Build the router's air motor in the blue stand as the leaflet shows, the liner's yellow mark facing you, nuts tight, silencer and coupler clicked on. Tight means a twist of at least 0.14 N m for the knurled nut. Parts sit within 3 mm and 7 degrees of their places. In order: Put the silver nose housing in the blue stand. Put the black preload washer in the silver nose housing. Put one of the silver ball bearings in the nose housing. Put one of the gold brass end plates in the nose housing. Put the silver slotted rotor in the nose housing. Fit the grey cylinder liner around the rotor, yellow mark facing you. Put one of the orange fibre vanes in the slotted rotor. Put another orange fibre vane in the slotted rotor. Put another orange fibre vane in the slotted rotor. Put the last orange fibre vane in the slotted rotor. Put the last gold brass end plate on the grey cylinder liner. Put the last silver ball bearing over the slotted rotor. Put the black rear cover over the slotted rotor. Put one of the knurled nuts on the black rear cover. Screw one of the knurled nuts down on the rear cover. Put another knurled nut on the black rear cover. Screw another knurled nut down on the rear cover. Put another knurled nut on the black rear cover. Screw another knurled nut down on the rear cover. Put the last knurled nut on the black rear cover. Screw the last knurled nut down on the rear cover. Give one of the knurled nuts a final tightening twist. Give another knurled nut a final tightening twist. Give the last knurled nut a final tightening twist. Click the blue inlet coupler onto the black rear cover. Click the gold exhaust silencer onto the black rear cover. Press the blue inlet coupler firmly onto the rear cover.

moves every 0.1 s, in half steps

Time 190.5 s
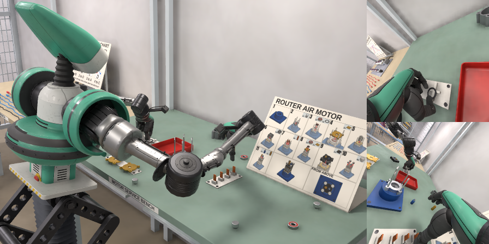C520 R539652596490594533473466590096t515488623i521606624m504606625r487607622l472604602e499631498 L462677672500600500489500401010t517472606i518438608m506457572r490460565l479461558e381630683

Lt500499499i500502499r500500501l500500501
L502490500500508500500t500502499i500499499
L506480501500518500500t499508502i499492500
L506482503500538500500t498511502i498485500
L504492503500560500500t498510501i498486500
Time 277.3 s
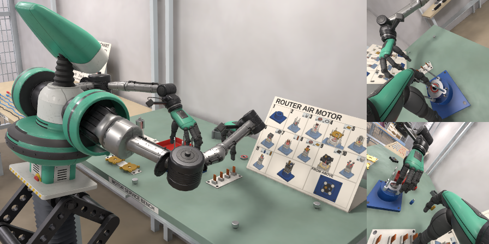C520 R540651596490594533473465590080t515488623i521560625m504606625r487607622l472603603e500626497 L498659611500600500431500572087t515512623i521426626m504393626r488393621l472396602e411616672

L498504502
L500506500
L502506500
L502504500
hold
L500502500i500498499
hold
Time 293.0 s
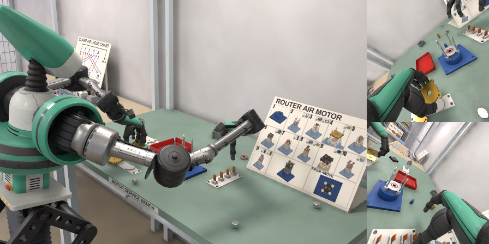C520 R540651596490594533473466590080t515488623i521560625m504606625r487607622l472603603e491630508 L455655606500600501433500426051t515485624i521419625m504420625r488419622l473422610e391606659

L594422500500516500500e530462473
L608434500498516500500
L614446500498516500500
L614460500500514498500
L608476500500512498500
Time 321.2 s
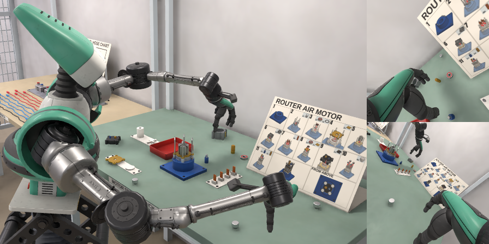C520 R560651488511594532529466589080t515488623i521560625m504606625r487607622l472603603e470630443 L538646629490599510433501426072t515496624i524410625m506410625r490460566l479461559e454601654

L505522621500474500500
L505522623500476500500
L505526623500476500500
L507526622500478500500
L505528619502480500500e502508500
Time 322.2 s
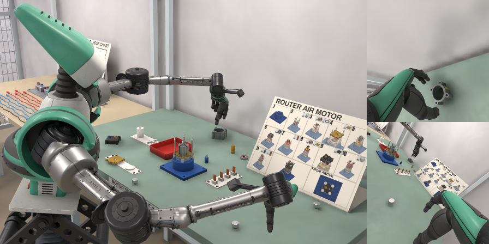C520 R560651488511594532529466589080t515488623i521560625m504606625r487607622l472603603e470630443 L541660689487599505464499407072t515496624i524410625m506410625r490460566l479461559e452607655

L504530513
L502518500500500500500
L500504498
hold
hold
hold
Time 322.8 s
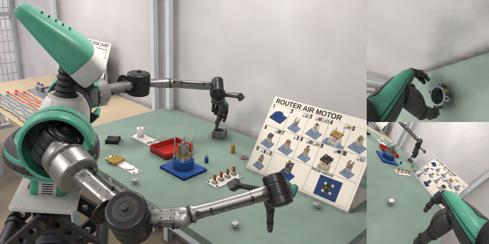C520 R560651488511594532529466589080t515488623i521560625m504606625r487607622l472603603e470630443 L541664691487599505464500407072t515496624i524410625m506410625r490460566l479461559e453609654

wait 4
L502500498
hold
hold
hold
L498514498
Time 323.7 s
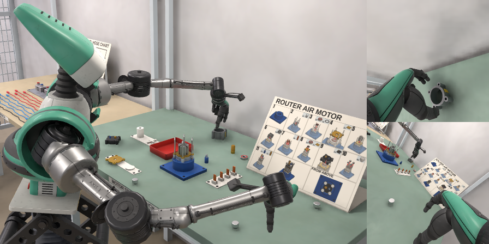C520 R560651488511594532529466589080t515488623i521560625m504606625r487607622l472603603e470630443 L542664691487599505464500407072t515496624i524410625m506410625r490460566l479461559e454609654

L499528496
L498532498
L500528500
L500526500
L500520498
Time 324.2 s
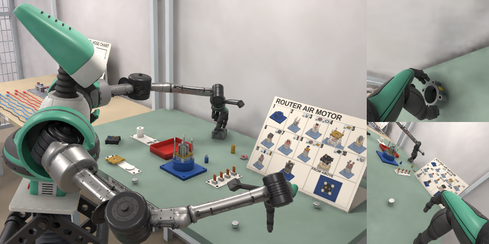C520 R560651488511594532529466589080t515488623i521560625m504606625r487607622l472603603e470630443 L542672690487599505464500407072t515496624i524410625m506410625r490460566l479461559e454613653

L500510498
hold
hold
Lt500495500i500504500m500503500
Lt500493500i500510500m500508500
Li500512500m500512500
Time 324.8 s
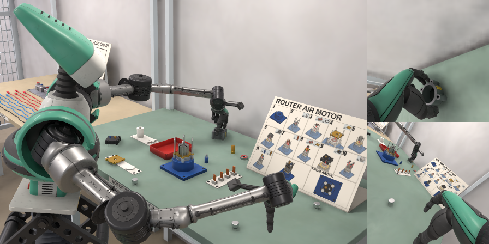C520 R560651488511594532529466589080t515488623i521560625m504606625r487607622l472603603e470630443 L542674690487599505464500407061t515491624i524416625m506415625r490460566l479461559e454613653

Lt500494500i500506500m500505500
Lt499495500i500501500m500505500
Li500499500m500499500
Lt500497500i500502500m500503499
Lt501488499i499507499m500506498r500500498l500500498
Lt501480498i499511499m500511498r500500497
Lt501479497i499511499m500511498l501500497
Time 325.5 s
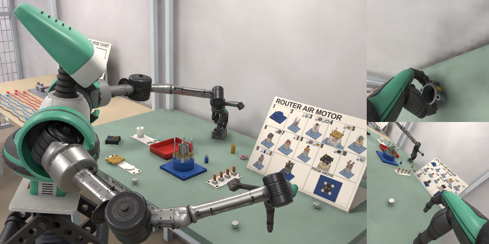C520 R560651488511594532529466589080t515488623i521560625m504606625r487607622l472603603e470630443 L542674690487599505464500407051t515486624i524421625m506421625r490460564l479461558e454613653

L500496500t501478497i499511499m500512498r500500497
L500486500t501480497m500511498r500500497l501499498
L500472500t501482497i499510499m500510498l500500498
L498462500t501484498i499508499m500508498r500500497l500500498
L498458500t501486498i499507499m500507498l500500498
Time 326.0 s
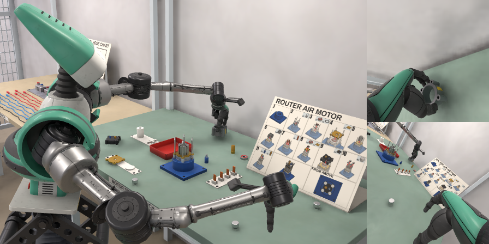C520 R560651488510594532529466589080t515488623i521560625m504606625r487607622l472603603e470630443 L542668690487599505464500407051t516487624i524422625m506421625r491460560l479460554e454612654

L498470500t500487499m500507499r499500497l500500498
Lt500488499i499506500m500506499r499499498l500499498
hold
Lt500488499r500499499l500499499
Lt500489499i499505499r500499499l500499499
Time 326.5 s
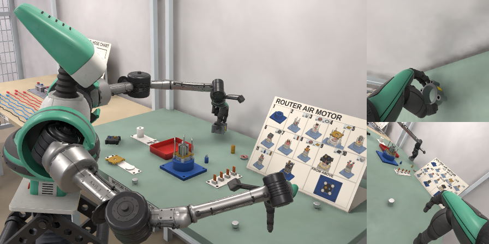C520 R560652488510594532529466589080t515488623i521560625m504606625r487607622l472603603e470630443 L542666690487599505464500407051t516487625i524422626m506421625r490459557l479459552e453610654

Lm500505499 B500494509
Lt500490499r500499499l500499499 B499485526
Lt500489499r500499499 B499476543
B499469554
Lt500487499i500506500m500506499r500498499 B499466560
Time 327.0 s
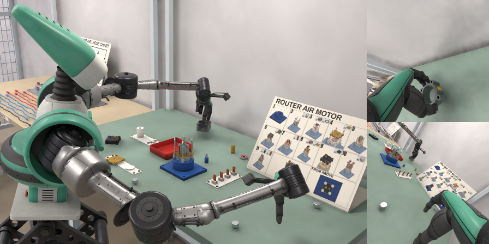C520 R568651500506594533516466593080t515488623i521560625m504606625r487607622l472603603e482630442 L521666697486599503478500403051t516487625i524421625m506421626r490458556l478458551e441610650

L500496498i500506499 B500467559
B500471552
Lt500489498 B499478539
B499488521
Li499505500
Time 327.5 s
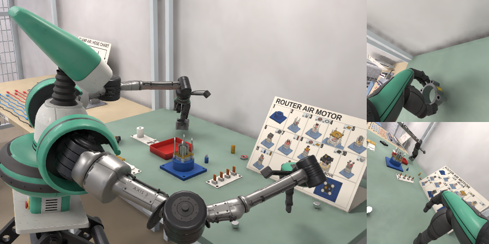C520 R574652513501594534503466594080t515488623i521560625m504606625r487607622l472603603e499630444 L500666701486599501491500400051t516487624i524422625m506421626r490457556l478458551e425611643

hold
Lt500488499
Li499506499
hold
hold
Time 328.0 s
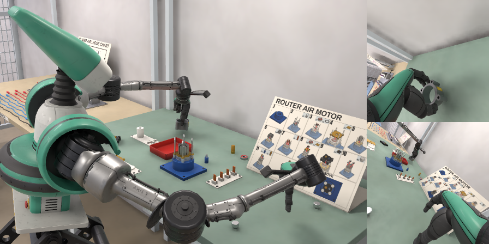C520 R574652513501594534503466594080t515488623i521560625m504606625r487607622l472603603e500630444 L500666701486599501491500400051t516487624i524422625m506421626r490457556l478458551e425611642

Lt500489499i499505499
hold
hold
R498498500 L498492498
R486488510500504500500 L500472492500506500500
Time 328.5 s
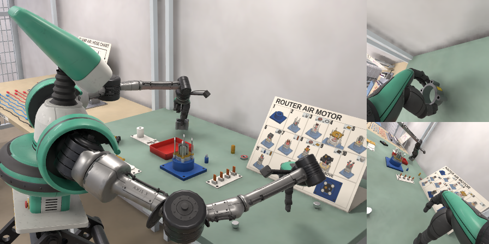C520 R573651513501594534504466594080t515488623i521560625m504606625r487607622l472603603e499630444 L499666701486599501491500400051t516487624i524422625m506421626r490457556l478458551e425610643

R473480525500508500500 L500452480500516500500t500488499
R453478542500514500500 L499438451500532500500i499506500
R438482557500522500500 L499436422500548500500
R426486569500528498500 L498440404500560498500
R416490577502534498500 L497448398498570500500
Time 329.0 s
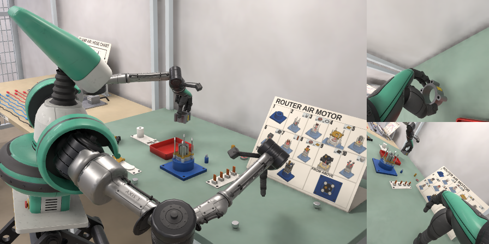C520 R558647528508594532522467592080t515488623i521560625m504606625r487607622l472603603e494631435 L499651683488599507452501413051t516487624i524422626m506421626r490457556l478458551e410606648

R413494581502538500500 L499456398498574502500e433490511
R413496583502540500500e497490493 L501462402498576500500t500489499i500505499e444490507
R415498583502542500500 L502468407498576500500e455492503
R415496583502542498500 L501468411498576500500t499490499m501505499
R415502583500542498500 L499472410498576500500
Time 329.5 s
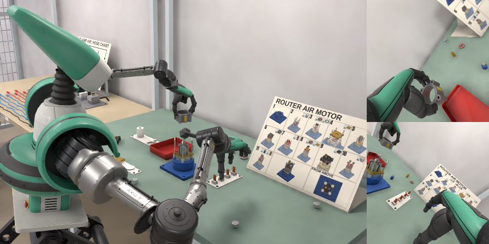C520 R535647551519594527554467577080t516488623i521560625m504606625r487607622l472603603e494631436 L499642658495599514406500465051t515487624i525422625m506421626r490457556l478458551e395604650

R419502580502540498500 L499474410498574500500
R429502574502536498500 L499474408498574500500t500489499m500506499
R434506567500530498500 L500474406498576500500
R444510556500522500500 L501474402498576500500
R453512544500514500500 L502474396498576500500
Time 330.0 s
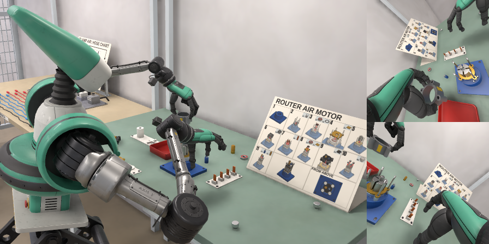C520 R517649569526594522573466559080t516488623i521560625m504606625r487607622l472603603e500643463 L499636632505599514406500535051t515487624i525422625m506420626r490457556l478458551e393604650

R468516530500510500500e505512550 L501478390498572502500e533492498
R480518519498506500500 L500482392498564502500e539490497
R490510508 L502488405498550500500t502489499
R498500502500500500500 L501496421498536500500
R498500500 L500512449498522500500
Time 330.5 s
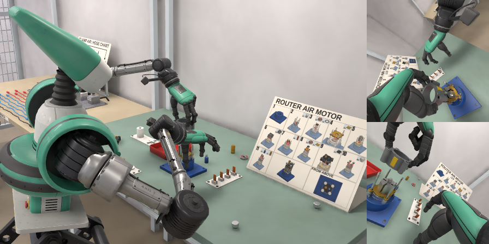C520 R513652573527594520575466556080t516488623i521560625m504606625r487607622l472603603e500645470 L499634607511599510433500574051t516487624i525422625m506421626r490457556l478458551e402603649

L500522478498510500500
L499514494
L500504498
hold
hold
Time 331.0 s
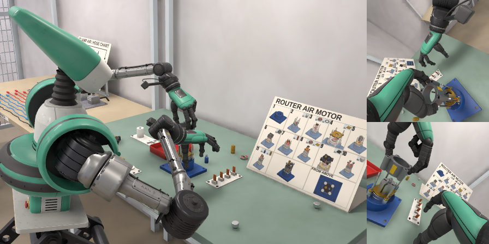C520 R513652573527594520575466556080t516488623i521560625m504606625r487607622l472603603e500645470 L499637606511599509434500575051t516487624i525422625m506421626r490457556l478458551e403604649

hold
L498496500
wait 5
L498496500
hold
Lt499489499
hold
hold
L498506498497504504500
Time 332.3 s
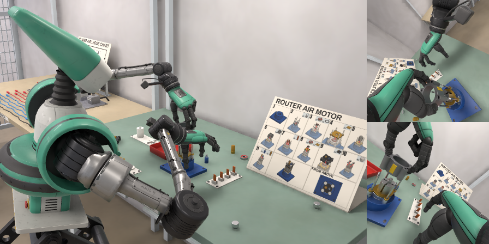C520 R513652573527594520575466556080t516488623i521560625m504606625r487607622l472603603e500645470 L499637606511599509435500576051t516487624i525422625m506421626r490457556l478458551e403604649

L497512495495506505500
L496508497
L498500500
hold
hold
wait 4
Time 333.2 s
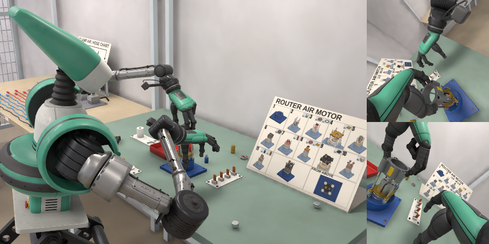C520 R513652573527594520575466556080t516488623i521560625m504606625r487607622l472603603e500645470 L499639605509599507436501577051t516487624i525422625m506421626r490457556l478458551e403605649

hold
L500500498500498502500
L500502498500494502500
L500502498
L500502500
L498504500
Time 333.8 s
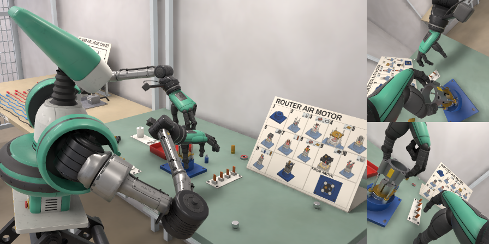C520 R513652573527594520575466556080t516488623i521560625m504606625r487607622l472603603e500645470 L499640605508599507434500575051t516487624i525422625m506421626r490457556l478458551e403605649

L498504500t501489499i498505500m500506498
hold
hold
hold
L500506500
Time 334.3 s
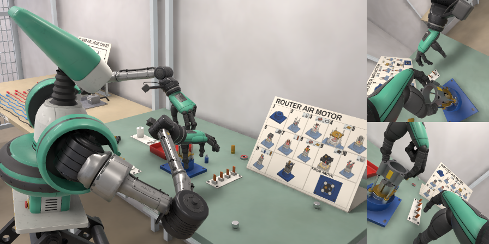C520 R513652573527594520575466556080t516488623i521560625m504606625r487607622l472603603e500645470 L499641605508599507434500575051t516487624i524422626m506421625r490457556l478458551e403606649

L500516500
L498524500
L498524500
L500520500
L500514500
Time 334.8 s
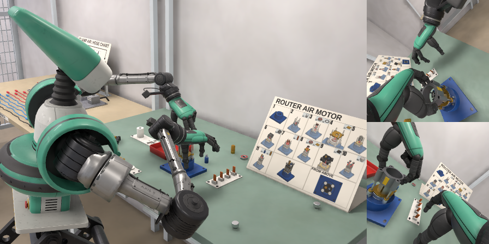C520 R513652573527594520575466556080t516488623i521560625m504606625r487607622l472603603e500645470 L499647605508599506434500575051t516487624i524422626m506421625r490457556l478458551e403608649

L500508498
hold
hold
hold
L500506500
L498518500
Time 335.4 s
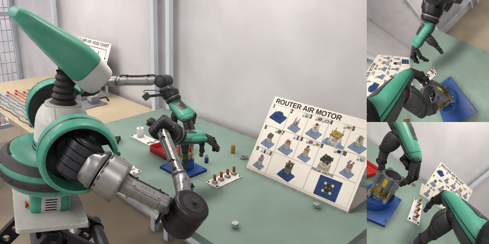C520 R513652573527594520575466556080t516488623i521560625m504606625r487607622l472603603e500645470 L499649605508599506434500575051t516487624i524422626m506421625r490457556l478458551e402608649

L498524500e498500500
L500524500
L500518500
L500516500
hold
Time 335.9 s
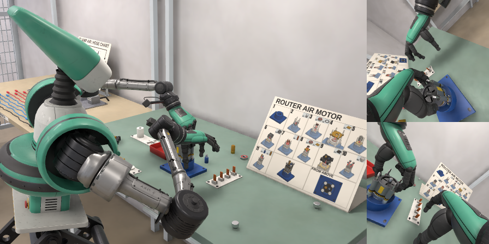C520 R513652573527594520575466556080t516488623i521560625m504606625r487607622l472603603e500644470 L499655605508599506434500576051t516487624i524422626m506421625r490457556l478458551e402609649

L500500500
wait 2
Lt500494500i500503500m500503500
Lt501500500i500501500m500501500
Lt500501500i500499500m500499500
Lt500501500i500498500m500498500
Lt500502500i500497500m500497500
L498498500t500503500i500497500m500497500
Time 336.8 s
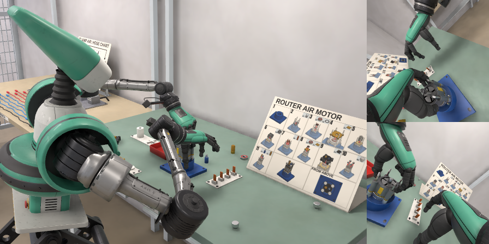C520 R513652573527594520575466556080t516488623i521560625m504606625r487607622l472603603e500644470 L499655605508599506434500575056t516490625i524420626m506419626r490457556l478458551e402609649

Lt499507500i500492500m500493500r500502504l500501503
L500496498t499505500
L500484498t499503500r500502507l501502506
L500468500r500500504l500501503
L500454500r500500504l500500503
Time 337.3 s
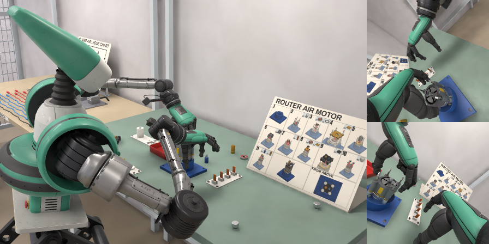C520 R513652573527594520575466556080t516488623i521560625m504606625r487607622l472603603e500644470 L499652605508599506434500575069t515495625i524412626m506412626r490459562l478460556e402608649

L498446500l500500502
L498446500t500499500r500500502
L500456500r500500502
L500474500l500500501
Lr500501501
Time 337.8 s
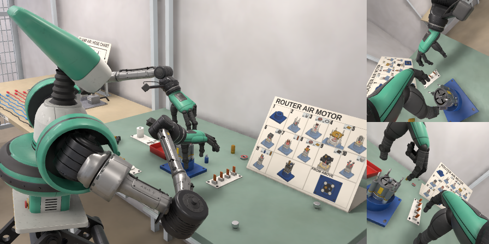C520 R513652573527594520575466556080t516488623i521560625m504606625r487607622l472603603e500644470 L499640605508599507434500575068t515495625i524412626m506412626r490459565l478460558e403606649

Lr500501501
L500500500l501501501
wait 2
Ri500502501m500499500
Ri500513503m500485500r500491501l499500500
Ri498526503m501453485r501464497l501480506
Ri496536499m502445465r502437471l505449498
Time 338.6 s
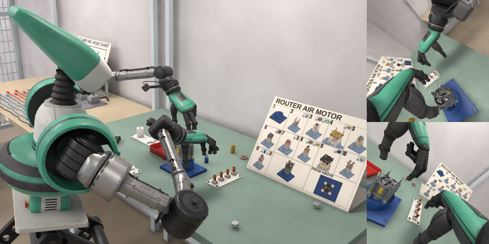C520 R513652573527594520575466556073t516488623i520579629m504573619r488583622l473591608e500644470 L499640605508599507434500575068t515495625i524412626m506412626r490460566l479461559e403606649

Ri495530497m502458453r502446451l508438471
Ri496520495m502482464r502471450l505459452
Ri498510497r501494471l502486462
Rm500498494l500501481
Rr500501497
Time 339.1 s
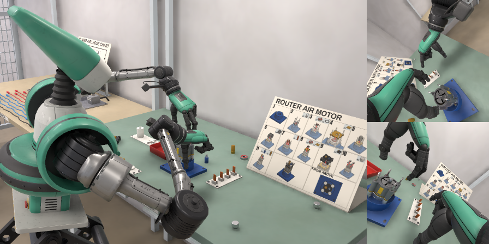C520 R513652573527594520575466556072t516488623i515606624m506543575r490540567l479539562e500644470 L499640605508599507434500575068t515495625i524412626m506412626r490460566l479461559e403606649

Rm500500499r500501499
Rl500500499
R500498500t499509502i499490502 L499496506
R504492503t499515502i499484502 L496488522496496497500
R507488505498500500500t500516501i500484501 L492486543493490497500
R511488508498500502500t500511500i500488500 L489494567487484493500
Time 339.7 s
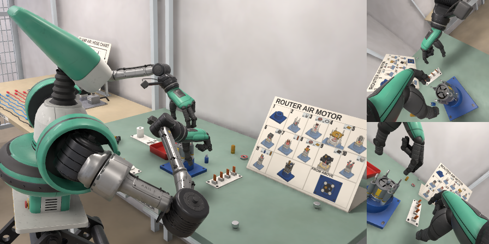C520 R514650574527594520575466557048t515503625i515589625m506544574r490541566l478539560e500644471 L498638612510599503431505572068t515495625i524412626m506412626r490460566l479461559e400606650

R514492511496500501500t500509500i500489500 L485508587483476491500
R520494514496500501500t500511500i500488500 L482522602480470486500
R525496517495502503500t500512500i500488500 L480530604479468484500
R527500519493500503500t500509500i500488500 L482534594481470484500
R529502520491500502500t500509500i500488500 L484534581485474485500
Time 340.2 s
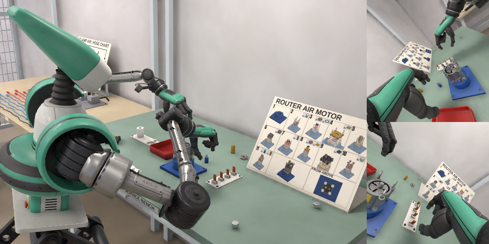C520 R520649578525596514576472558025t515517625i515572626m506543574r490541566l478539560e502642476 L494645638524596489416526548068t515495625i524412626m506412626r490460566l479461559e382609649

R532502523491500504500t500509500i501488500 L487532565488480488500
R534504525489500504500t500510500i500494500 L491530549492486490500
R536508525487500504500t500506499 L496530532495492493500
R538510526487500504500t501513497i502486496m500500499r500500498l501500498 L497524516498496498500
R537510528487500504500t500503500i500498500m500500501r500500499l501500500 L499512506
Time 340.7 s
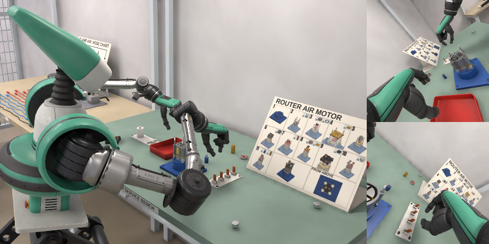C520 R530651585520598503577482561003t516532623i516557624m506544574r490541566l479539559e503638486 L493652647531594486414534538068t515495625i524412626m506412626r490460566l479461559e376610648

R536510525487500504500t500502500m500500501 L500502500500498500500
R536512525489500504500t500505499i500497499m500500499l500500499
R534512523489500504500t500501500i500502500m500500499r500500501l499500500
R530512522489500504500l500500501
R528514522491500502500m500500501l500500501e498480532
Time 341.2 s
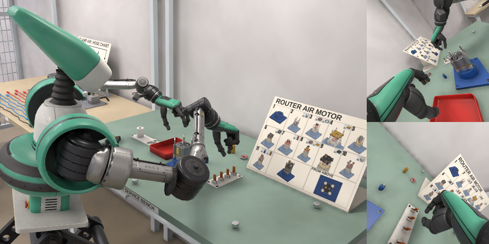C520 R539655591516598492578493563004t515533624i516560625m506544574r490540566l478539560e502633496 L493652647531594486414534537068t515495625i524412626m506412626r490460566l479461559e376610648

R527514519493500503500
R525512517493500503500
R522514514494502501500
R518514514496500501500
R516514511498500502500
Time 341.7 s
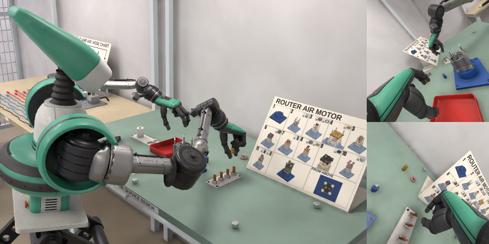C520 R545659595513598486578499563005t515533624i516561625m506544575r490540566l478539560e500629504 L493652647531594487414534537068t515495625i524412626m506412626r490460566l479461559e376610648

R513516509498500500500
R507516505498500500500
R504516503498500500500
R502514500
R500514500
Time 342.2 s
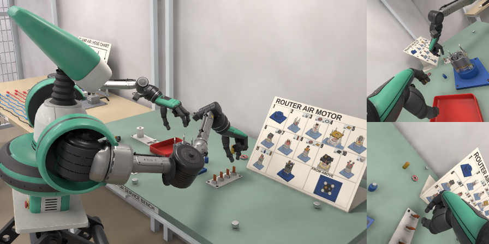C520 R547664596513598484578500563005t515533624i516561625m506544575r490540566l478539560e499629507 L493652647531594487414534537068t515495625i524412626m506412626r490460566l479461559e376610648

R500510500
R500508500
hold
hold
hold
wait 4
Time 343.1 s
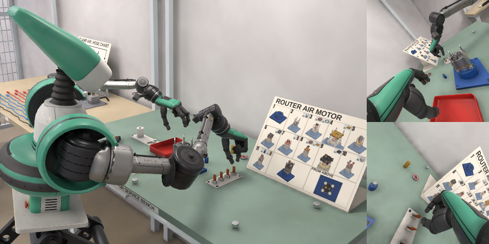C520 R547665596513598484578500562005t515533624i516561625m506544575r490540566l478539560e499630507 L493652647531594486414534537068t515495625i524412626m506412626r490460566l479461559e376610648

R498512500
R498526500
R498532500
R500528500
R500516500
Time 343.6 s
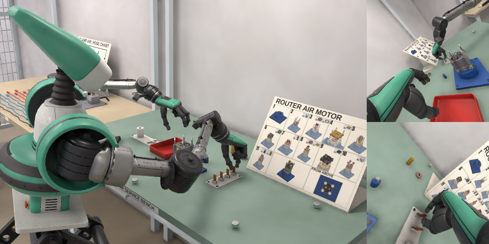C520 R547672596513598484578500562005t515533624i516561625m506544575r490540566l478539560e498633506 L493652647531594486414534537068t515495625i524412626m506412626r490460566l479461559e376610648

hold
R498500500
hold
Rt500502500i500499500
Rt500504500i500497500
hold
Rt500504500i500497500
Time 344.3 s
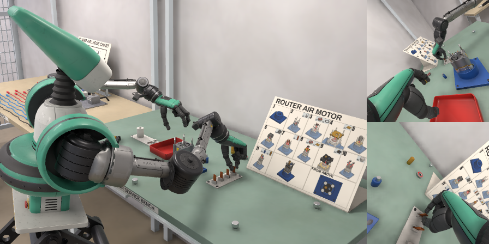C520 R546672596513598484578500562001t515536624i516559625m506544575r490540566l478539560e498633506 L493652647531594486414534537068t515495625i524412626m506412626r490460566l479461559e376610648

Ri500497500
Rt499503500i500497500
Rt499503500i500496500
Rt500503500
Rt500504500i500496500
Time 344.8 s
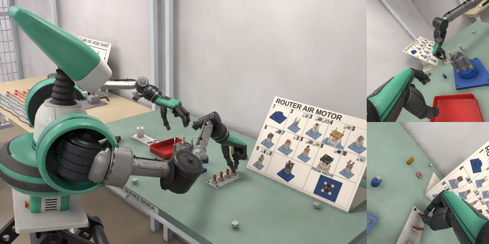C520 R546672596513598484578500562000t515539624i516555626m506544575r490540566l478539560e498633506 L493652647531594486414534537068t515495625i524412626m506412626r490460566l479461559e376610648

Rt501503499i501497499m500500499r500500499l501500499
R500498500t501504498i501495498m500500497r500500497l501500497
R500490500t501504498
R500478500t500507498i501493498m500500497r500500497
R500470500m500500497r500500497l500500497
